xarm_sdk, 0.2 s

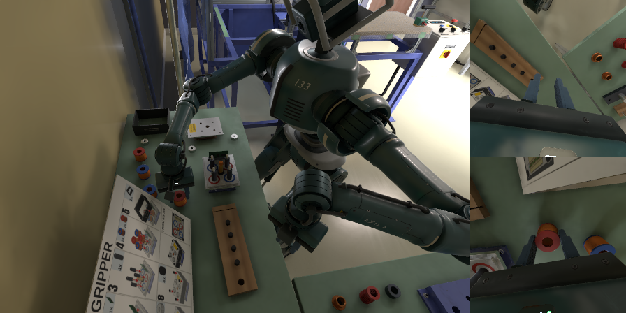R 512 48 30, -1 0 -100, 99 -14 -1, 44. L 322 371 181, 0 0 -100, -39 92 0, 29. Base. Camera 554 527 728, -31 -61 -73, -91 41 4
right.set_servo_cartesian([512.0, 48.2, 29.8, -179.6, -0.2, 82.0])
right.set_gripper_position(336)
left.set_servo_cartesian([321.8, 371.4, 180.8, 179.9, 0.3, -156.8])
left.set_gripper_position(225)
base.move(0.0, 0.0, 0.0)

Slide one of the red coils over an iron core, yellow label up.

right.set_servo_cartesian([512.0, 48.1, 29.8, -179.5, -0.2, 82.0])
right.set_gripper_position(258)
left.set_servo_cartesian([321.7, 371.4, 180.8, 179.9, 0.3, -156.8])
